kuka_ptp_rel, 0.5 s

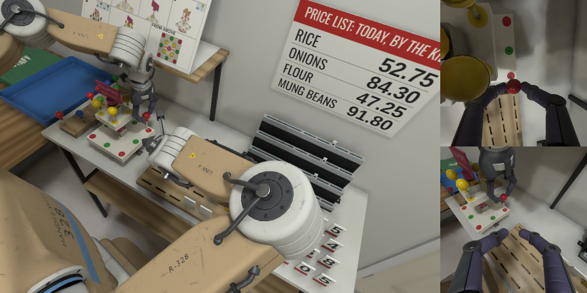R joints 124 22 -118 125 -26 -20 -135, 412 2 1071, 45 62 -64, 81 -59 0, 17, tips 0 -17 146, 0 17 146. L joints 118 1 -124 70 -73 28 -18, 482 167 1001, 8 13 -99, 99 12 10, 21, tips 0 19 146, 0 -18 146. Torso joints 507. Base. Camera 118 -365 1617, 55 32 -77, 62 -78 12

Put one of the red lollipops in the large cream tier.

R: GRIP(17.3)
L: PTP_REL {A1 0.04, A2 1.58, A3 1.03, A4 2.61, A5 0.54, A6 -2.03, A7 1.51}
L: GRIP(6.2)
